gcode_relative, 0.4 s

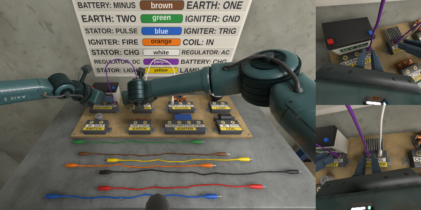R 615 82 71, 69 13 -71, 18 -98 0, 17. L 620 213 75, 61 -35 -71, -49 -87 1, 17. Base. Head 0 40. Camera 114 0 468, 76 0 -64, 0 -100 0

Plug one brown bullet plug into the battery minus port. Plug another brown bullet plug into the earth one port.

T1 G91 G1 X-24.3 Y-14.3 Z86.2 A-4.1 B3.7 C3.2 S16.9
T2 G91 G1 X-22.7 Y11.5 Z84.6 A5.2 B2.3 C-2.6 S16.9
